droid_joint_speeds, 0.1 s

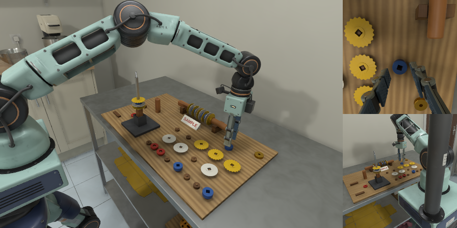R joints 4 62 -36 60 34 68 38, 637 -225 64, 0 0 -100, 96 26 0, 41. Torso joints 393. Base. Camera 92 -548 510, 54 68 -50, 79 -62 1

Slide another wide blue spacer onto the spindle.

[0.01, 0.02, 0.01, 0.00, 0.01, -0.02, -0.01, 0.70, -0.001, 0.000, 0.000, 0.00]
